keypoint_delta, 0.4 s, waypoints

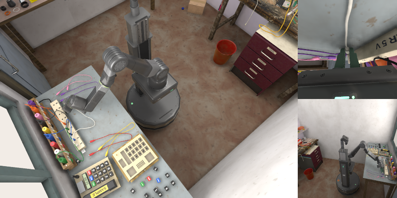R -581 1139 482, -65 71 26, -38 -1 -93, 10. Base. Camera 1155, -2 91 41, 100 2 0

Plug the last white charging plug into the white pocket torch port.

R526408520495510466496497490
